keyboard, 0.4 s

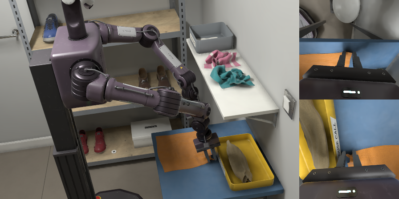R 183 1183 1187, 23 97 -9, -97 22 -11, 20. L 161 1184 1423, 23 96 -14, 97 -22 12, 21. Base. Camera 1207, -5 57 82, 100 9 0

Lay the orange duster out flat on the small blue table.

R> a4 r29 s13 i4 q6 l1 z8 L> a4 r28 w10 i1 q4 l1 z11
